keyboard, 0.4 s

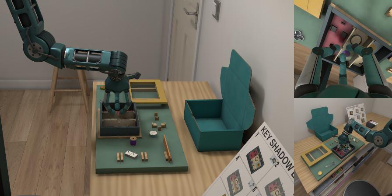R -77 731 1328, 2 100 7, 9 7 -99, 20, tips 0 -18 152, 16 9 153, -16 9 153. Base. Camera 803, 2 45 89, 100 -5 0

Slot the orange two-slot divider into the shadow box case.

> r57 i1 q7 l13 x1
